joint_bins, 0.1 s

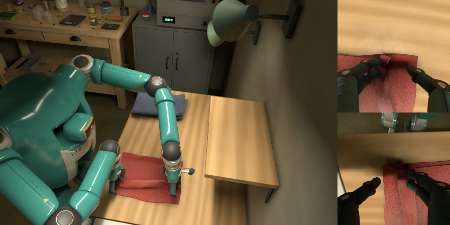R joints 74 33 -80 120 69 -88 -1, 290 -23 837, 1 -1 -100, -22 98 -1, 50, tips 0 -34 146, 12 33 147, -12 33 147. L joints 87 32 -87 76 -98 71 -13, 526 58 836, 11 1 -99, 22 -98 2, 50, tips 0 34 146, 12 -33 147, -12 -34 146. Torso joints 486. Base. Camera 682 -506 1783, -25 71 -66, 93 35 3

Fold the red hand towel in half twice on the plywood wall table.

129 126 127 127 127 127 129 102 128 128 128 128 128 128 128 128 128 128 128 129 127 129 128 126 101 128 128 128 128 128 128 128 128 128 128 128 128 128
